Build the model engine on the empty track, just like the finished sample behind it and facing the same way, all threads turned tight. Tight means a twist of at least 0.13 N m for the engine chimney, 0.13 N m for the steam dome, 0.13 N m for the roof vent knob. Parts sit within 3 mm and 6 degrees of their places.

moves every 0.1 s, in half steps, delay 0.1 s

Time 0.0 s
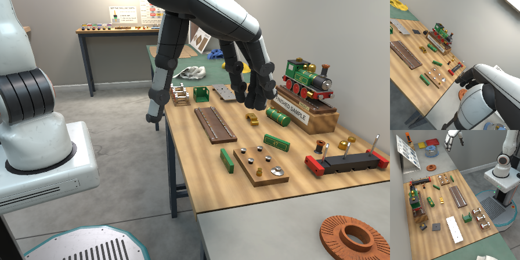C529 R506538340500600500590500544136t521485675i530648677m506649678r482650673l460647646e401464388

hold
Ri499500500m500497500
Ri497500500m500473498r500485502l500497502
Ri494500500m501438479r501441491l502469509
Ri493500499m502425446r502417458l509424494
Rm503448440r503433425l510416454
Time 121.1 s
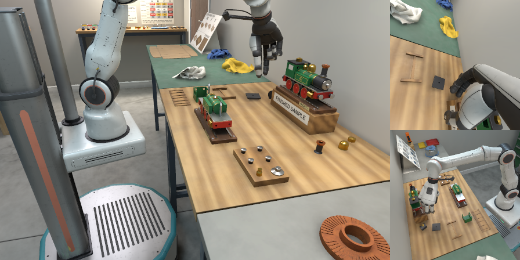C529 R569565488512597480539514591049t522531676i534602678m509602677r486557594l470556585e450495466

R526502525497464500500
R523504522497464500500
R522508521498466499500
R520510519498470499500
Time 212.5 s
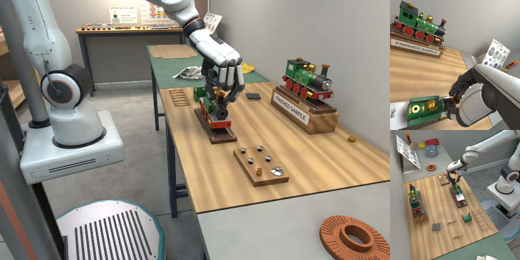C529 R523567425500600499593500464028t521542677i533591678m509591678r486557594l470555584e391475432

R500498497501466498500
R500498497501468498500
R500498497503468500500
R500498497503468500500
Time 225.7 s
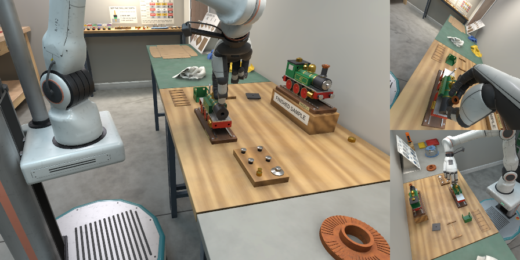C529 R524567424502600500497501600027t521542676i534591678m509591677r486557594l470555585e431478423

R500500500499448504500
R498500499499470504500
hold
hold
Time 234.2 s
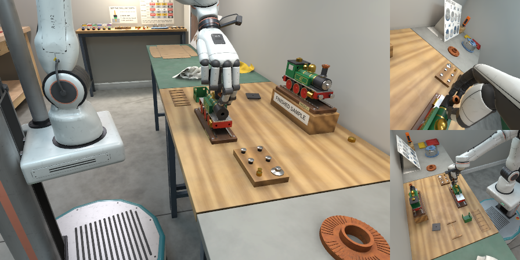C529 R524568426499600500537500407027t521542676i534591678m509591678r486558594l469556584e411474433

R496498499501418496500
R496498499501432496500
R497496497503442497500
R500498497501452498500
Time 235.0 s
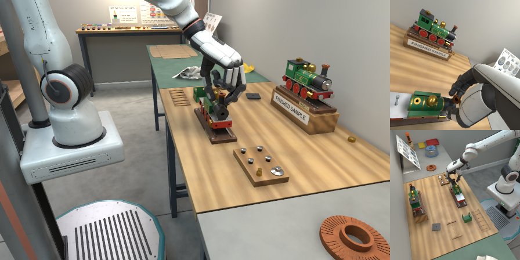C529 R523568425500600499598500480027t521542676i534591678m509591678r486558594l469556584e391475433

R498500499501468498500
R500500497503470500500
R500500497502470501500
R501498498500466500500
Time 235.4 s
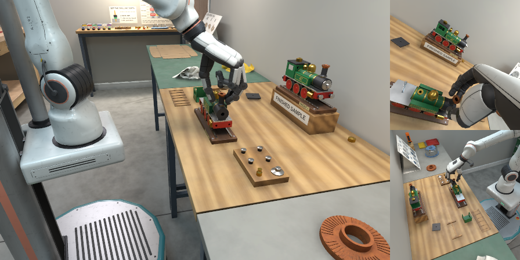C529 R523568425500600499600500504027t521542676i534591678m509591678r486558594l469556584e393475434

R500500500501464498500
R498500499503462500500
R500500497502460501500
R501498498500454500500
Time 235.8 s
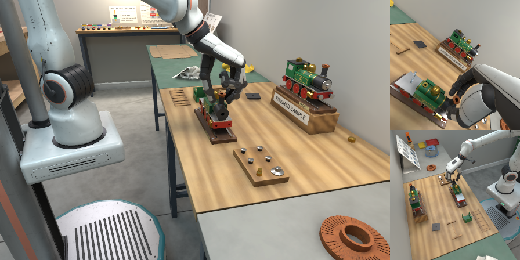C529 R523568425500600499595500532027t521542676i534591678m509591678r486558594l469556584e399474434

R501500498502450501500
R500500497502444501500
R500502497502438501500
R500500497502432501500
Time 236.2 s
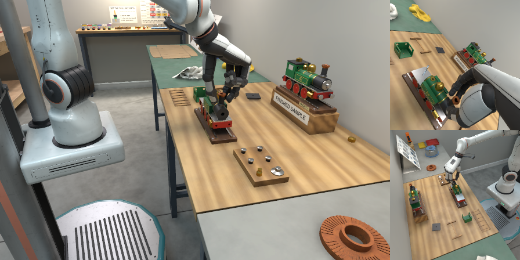C529 R523568425501600499575500567027t521542676i534591678m509591678r486558594l469556584e410474430

R500500497500428503500
R501502498500422503500
R501502498500420503500
R501502498500420503500
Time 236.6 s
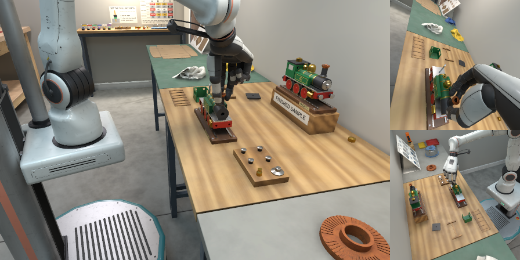C529 R524568424502600499528500596027t521542676i534591678m509591678r486558594l469556584e427476424

R500502500499420504500
R500502500499432504500
R500502500499448504500
R498500499499470504500
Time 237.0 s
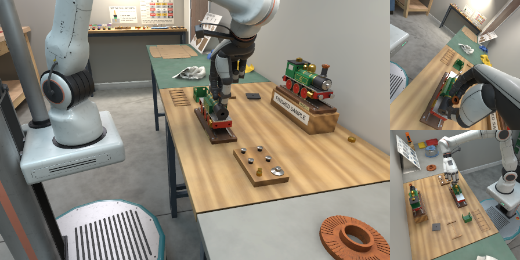C529 R524568424502600500479501598027t521542676i534591678m509591678r486558594l469556584e439480422

R498500499499490504500
hold
hold
hold
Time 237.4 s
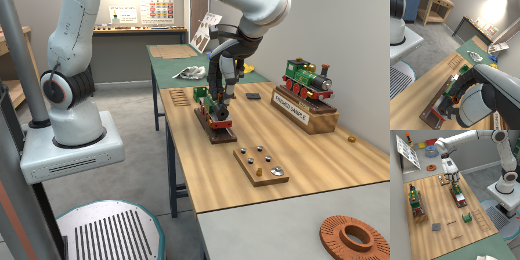C529 R524568424501600500466500594027t521542676i534591678m509591678r486558594l469556584e443482421

hold
Rt501503500i500496500m500495500
hold
Rt500503500i500496500m500495500
Rt500503500i500496500m500495500
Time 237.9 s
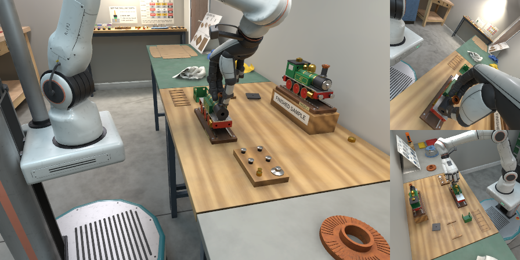C529 R524568424500600500466500594021t521545676i534587678m509587678r486558594l469556584e443482422

Ri500496500m500495500
Rt500503501i500496501m500495500
Rt500503501i500496501m500495500
Rt500504500i500494500m500500499
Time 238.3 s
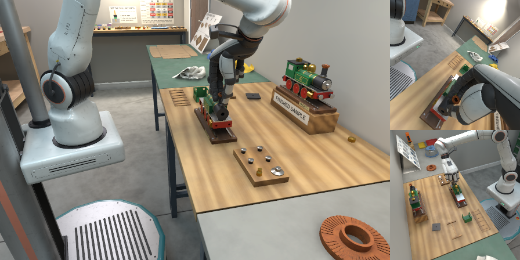C529 R524568424500600500466500594013t521548677i534583679m509582678r486558594l469556584e443482422

Rt500506499i500493499m500501499
R498498499500502500500i499498499
R497498500500520500500t500504499i499496499m500496499r500500499l501500500
R497498500500544500500t501511496i498493497m500492497r500500496l501500497
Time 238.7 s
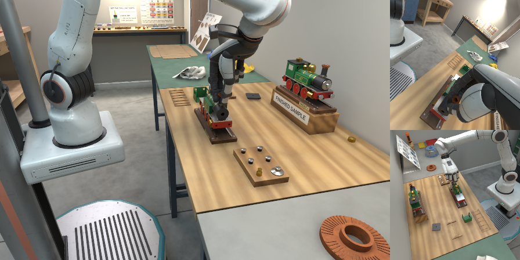C529 R524568424500600500468500595008t521552677i534580679m509582678r486558594l469556584e443482422

R497498500498562499500t502519494i497489496m499489496l501501496
R497498500500574497500t503520493i497489496m499489495r500500496
R496496502500582497500r500500496l501501496
R496496502500582497500m500490496r499500496
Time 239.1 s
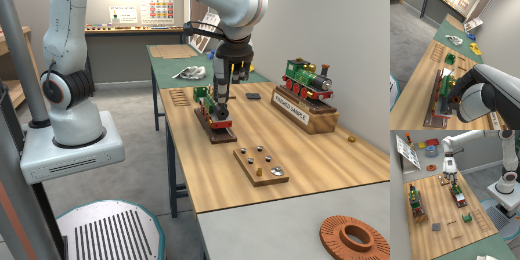C529 R524568424499600499517501599004t521553676i534578678m508580677r486558589l470557580e432478423

R496498502500578497500r499501496l500501497
R496498502498576496500r500501496l500501497
R496498502498570496500
R496498502500564497500r500501496l500501497
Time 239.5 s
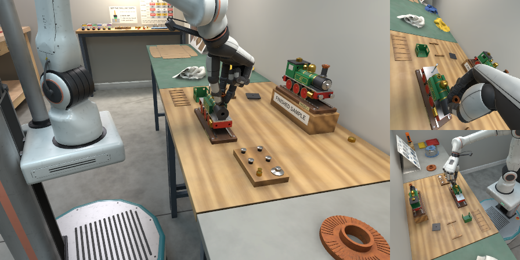C529 R524568424499600500573501568004t521553676i534578678m509580678r486558583l470558575e410474430

R497498503500558497500
R497498503498554499500
R497498503498548499500r499502498l500501499
R499498502498542499500
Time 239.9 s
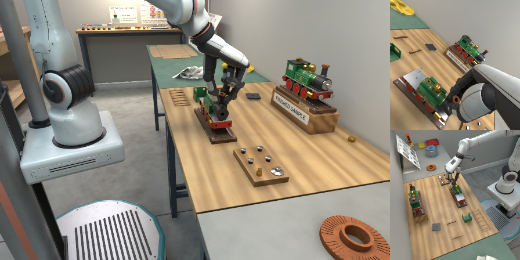C529 R523568425499600500593500537004t521553676i534578678m509580678r486559581l469559573e401474433

R499498502498540499500
R499498502497536500500
R499498502497534500500
R499498502498532499500
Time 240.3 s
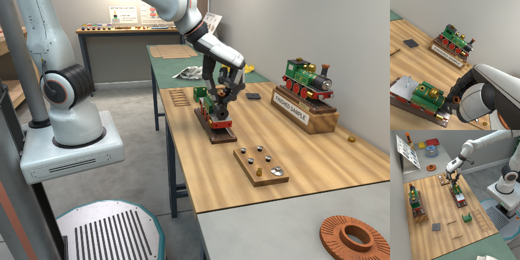C529 R523568425500600500600500508004t521553676i534578678m509580678r485560580l469560573e394474434

R499498502498530499500
R499498502499532502500
R499498502499532502500
R499498502500534500500
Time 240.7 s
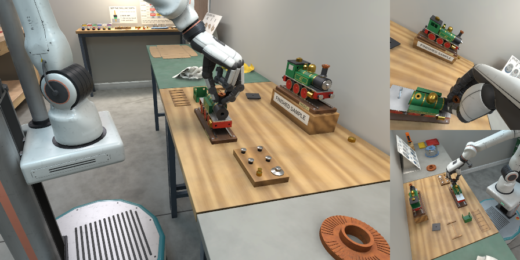C529 R523568425500600500599500484004t521553676i534578678m509580678r485560580l469560573e391475433

R499498502500536500500
R499498502499540502500
R500498503499544502500
R500498503499552502500
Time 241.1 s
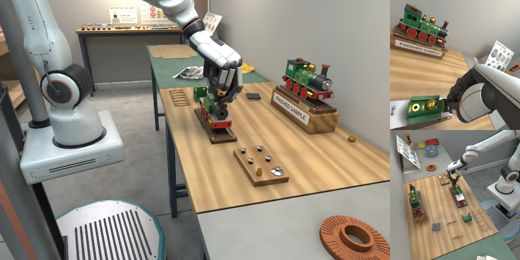C529 R523568425500600501588500452004t521553676i534578678m509580678r485560580l469560573e393475431

R502498501499566502500
R503498503499578502500
R503498503499584502500
R503498503499592502500
